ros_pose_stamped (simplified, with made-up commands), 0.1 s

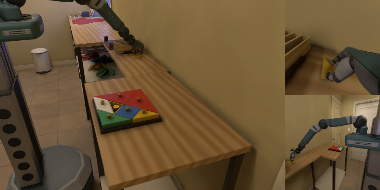R 753 286 30, 4 42 -90, 98 -19 -5, 16, tips 15 25 124, 15 69 125, 6 43 72. Base. Camera 255 -1203 532, 30 82 -48, 94 -34 -1
pose: {position: {x: 0.7534, y: 0.2856, z: 0.0298}, orientation: {x: -0.757, y: -0.616, z: -0.152, w: 0.156}}
gripper: {position: 0.0155}
thumb: {thumb_x: 0.0151, thumb_y: 0.0252, thumb_z: 0.1241}
index: {index_x: 0.0151, index_y: 0.0687, index_z: 0.1252}
middle: {middle_x: 0.0062, middle_y: 0.0428, middle_z: 0.0717}
base: {forward: 0.0000, left: 0.0000, turn_left: 0.000}

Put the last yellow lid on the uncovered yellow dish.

pose: {position: {x: 0.7536, y: 0.2863, z: 0.0294}, orientation: {x: -0.745, y: -0.635, z: -0.142, w: 0.146}}
gripper: {position: 0.0156}
thumb: {thumb_x: 0.0151, thumb_y: 0.0254, thumb_z: 0.1241}
index: {index_x: 0.0147, index_y: 0.0686, index_z: 0.1251}
middle: {middle_x: 0.0061, middle_y: 0.0429, middle_z: 0.0731}
base: {forward: 0.0001, left: 0.0000, turn_left: -0.001}
